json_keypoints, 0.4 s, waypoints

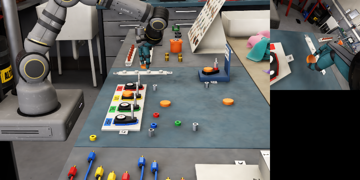R 423 194 68, 1 0 -100, -45 89 0, 17, tips 13 19 104, 13 59 106, 6 37 55. Base. Camera 504 -1091 469, -9 93 -37, 100 8 -4
{"arm": {"points": [422.4, 193.6, 188.3, 431.7, 177.1, 68.3, 415.1, 210.0, 68.2], "thumb": [13.2, 18.6, 104.1], "index": [13.1, 59.5, 105.5], "middle": [5.8, 36.6, 55.2]}, "base": [0.0, 0.0, 0.000]}

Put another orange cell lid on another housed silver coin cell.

{"arm": {"points": [373.3, 103.0, 185.7, 373.9, 91.9, 65.7, 373.4, 113.9, 65.7], "thumb": [13.9, 30.0, 101.5], "index": [14.2, 47.6, 102.5], "middle": [5.8, 37.2, 53.2]}, "base": [0.0, 0.1, 0.000]}
